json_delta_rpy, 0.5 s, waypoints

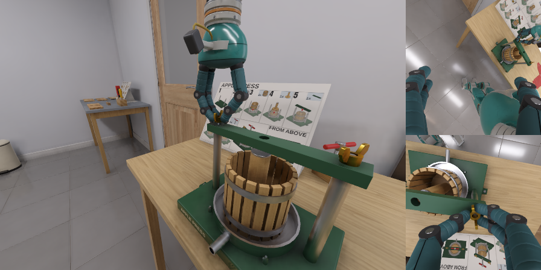R 492 -5 211, 0 -1 -100, 54 84 -1, 6, tips 0 -12 146, 12 10 145, -12 12 146. L 250 413 485, 37 -30 -88, 3 -94 33, 126, tips 0 75 145, 12 -74 147, -12 -74 147. Base. Head 4 21. Camera 201 7 278, 93 7 -36, 8 -100 0

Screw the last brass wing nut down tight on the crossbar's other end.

{"right": {"position": {"x": -1.0, "y": 2.2, "z": -1.6}, "rotation": {"roll": 0.3, "pitch": 0.2, "yaw": -50.9}, "grip": 0.00, "thumb": {"thumb_x": 0.0, "thumb_y": 7.6, "thumb_z": -3.0}, "index": {"index_x": 0.0, "index_y": -4.0, "index_z": -1.0}, "middle": {"middle_x": 0.0, "middle_y": -6.9, "middle_z": -2.5}}, "left": {"position": {"x": -0.3, "y": 0.4, "z": 0.2}, "rotation": {"roll": 0.0, "pitch": -0.3, "yaw": 0.0}}, "base": {"forward": -0.1, "left": -0.1, "turn_left": 0.0}}
